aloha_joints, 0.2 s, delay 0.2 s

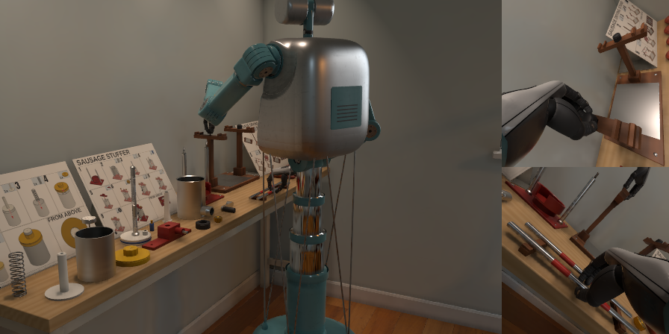R joints -12 26 -42 93 -49 -22 70, 312 -125 822, 30 11 -95, 89 33 32, 13, tips 16 35 123, 21 61 124, 4 65 125. L joints 50 7 -43 78 23 -76 22, 571 35 1087, 0 0 -100, -94 34 0, 17, tips 16 -31 124, 22 -63 125, 4 -64 125. Torso joints 490. Base. Camera -1257 1452 1376, 72 -66 -20, -67 -74 0
[0.870, 0.115, -0.746, 1.363, 0.406, -1.330, 0.388, 0.17, 0.016, -0.031, 0.124, 0.022, -0.063, 0.125, 0.004, -0.064, 0.125, -0.206, 0.456, -0.735, 1.621, -0.849, -0.390, 1.228, 0.14, 0.016, 0.035, 0.123, 0.021, 0.061, 0.124, 0.004, 0.065, 0.125, 0.490, 0.000, 0.000, 0.000]

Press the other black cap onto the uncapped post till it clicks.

[0.856, 0.113, -0.751, 1.347, 0.397, -1.302, 0.386, 0.01, 0.018, -0.050, 0.118, 0.021, -0.051, 0.121, 0.004, -0.057, 0.122, -0.206, 0.456, -0.735, 1.622, -0.848, -0.390, 1.228, 0.27, 0.015, 0.026, 0.124, 0.021, 0.067, 0.125, 0.004, 0.067, 0.126, 0.490, 0.000, 0.000, 0.000]
